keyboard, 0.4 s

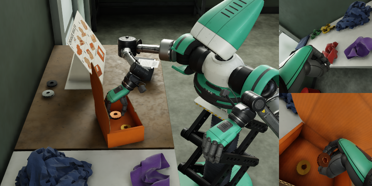R -98 944 1242, -3 100 -2, -95 -4 -31, 42, tips 15 17 124, 22 73 126, 4 75 125, -13 68 122, -28 70 109. L 229 807 849, -15 99 -8, 85 17 50, 0, tips 15 -44 123, 22 -53 126, 4 -50 125, -12 -51 122, -28 -53 109. Base. Camera 1011, 0 56 83, 100 -1 0

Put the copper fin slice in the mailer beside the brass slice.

R> a3 f37 s1 x15 thumb -1 -5 1 middle 0 -1 0
